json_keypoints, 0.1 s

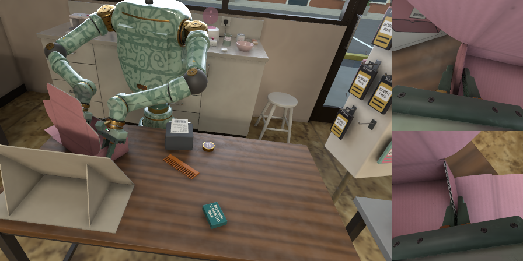R 516 -111 18, 51 -3 -86, -5 -100 0, 3. L 570 123 44, 44 -9 -89, -20 -98 -1, 21. Base. Camera 1089 694 686, -76 -30 -57, -42 90 8
{"right": {"points": [455.7, -107.3, 121.7, 516.9, -99.6, 18.2, 515.7, -122.1, 18.2]}, "left": {"points": [516.7, 133.6, 151.5, 565.6, 103.3, 44.3, 573.8, 143.4, 44.5]}, "base": [0.0, 0.0, 0.000]}

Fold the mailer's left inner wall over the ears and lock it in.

{"right": {"points": [456.3, -108.1, 113.5, 515.4, -100.4, 8.9, 514.5, -120.4, 8.8]}, "left": {"points": [520.1, 136.3, 151.9, 570.5, 112.5, 44.6, 576.5, 141.8, 45.1]}}
